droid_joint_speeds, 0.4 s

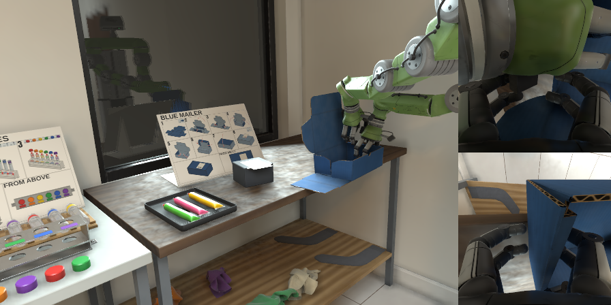R joints 9 -5 50 46 46 -99 -75, 558 -206 13, 19 24 -95, -11 97 22, 21, tips 19 -19 131, 18 18 130, -18 19 130, -18 -19 130. L joints -32 44 17 26 43 -78 -39, 608 -236 103, 13 -48 -87, 0 88 -48, 48, tips 19 38 135, 18 -26 131, -18 -26 130, -18 26 131. Torso joints 718. Base. Camera -193 1085 426, 77 -59 -24, -62 -78 -7

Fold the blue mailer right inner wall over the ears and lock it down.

[0.00, -0.01, 0.00, 0.01, 0.00, 0.00, 0.00, 0.83, 0.000, 0.000, 0.000, 0.000, 0.000, 0.000, 0.000, 0.000, 0.000, 0.000, 0.000, 0.000, 0.00, -0.01, 0.01, 0.01, 0.00, 0.00, 0.01, 0.64, -0.002, -0.026, -0.008, 0.000, 0.000, 0.000, 0.000, 0.000, 0.000, 0.000, 0.000, 0.000, 0.000, 0.000, 0.000, 0.000]
